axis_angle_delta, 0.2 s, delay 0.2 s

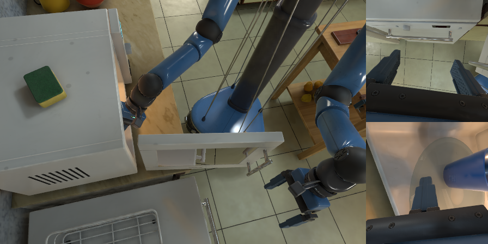R 725 -318 18, 71 -22 -68, 44 -61 66, 0. L 668 221 132, 42 -17 -89, -75 -62 -24, 94. Camera 873 -10 755, -39 -17 -90, -53 85 7

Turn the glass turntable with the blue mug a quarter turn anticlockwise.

right position: -5.1 -3.5 -0.5; rotation: -0.41 0.76 -0.50 3.4; gripper: 0.0
left position: 0.0 0.0 0.0
